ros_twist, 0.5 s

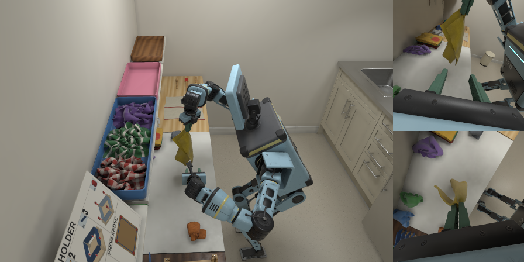R 489 0 381, 10 -12 -99, -77 -63 0, 5. L 470 231 292, 0 -90 -43, -100 0 1, 51. Base. Camera 518 1239 1348, -5 -78 -62, -100 5 2

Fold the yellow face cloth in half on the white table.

right_twist: {linear: {x: 0.000, y: 0.000, z: 0.000}, angular: {x: 0.00, y: 0.00, z: 0.00}}
right_gripper: {position: 0.005}
left_twist: {linear: {x: 0.000, y: 0.000, z: 0.000}, angular: {x: 0.00, y: 0.00, z: 0.00}}
left_gripper: {position: 0.051}
cmd_vel: {linear: {x: 0.000, y: 0.000}, angular: {z: 0.000}}
